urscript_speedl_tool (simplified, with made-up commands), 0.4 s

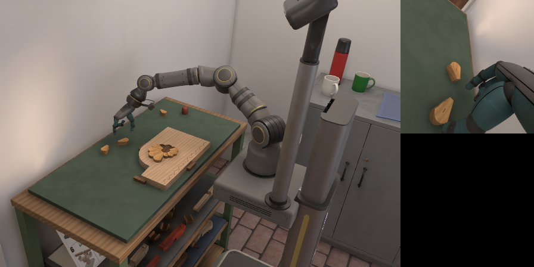R -254 863 1366, 0 100 0, -88 0 -47, 39, tips 13 3 104, 12 74 106, 5 37 62. Base. Camera 948, 4 53 85, 100 -7 0

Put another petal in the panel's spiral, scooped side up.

speedl(in_tool([-0.001, 0.001, 0.001, 0.00, 0.00, 0.01]), a=5)
rq_move(130)
set_thumb([0.000, 0.000, 0.000])
set_index([0.000, 0.000, 0.000])
set_middle([0.000, 0.000, 0.000])
set_base([0.000, 0.000, 0.000])
